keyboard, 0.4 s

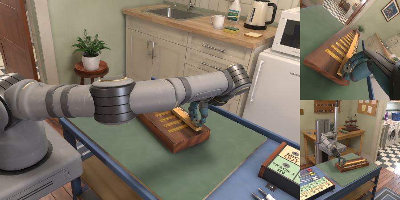R 171 447 669, 0 100 0, -38 0 92, 22, tips 13 22 104, 20 58 105, 5 55 106. Base. Camera 540, 2 49 87, 100 -5 0

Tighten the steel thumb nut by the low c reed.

> w1 e6 x17 thumb 1 8 -3 index -1 -3 -1 middle 0 -4 -2
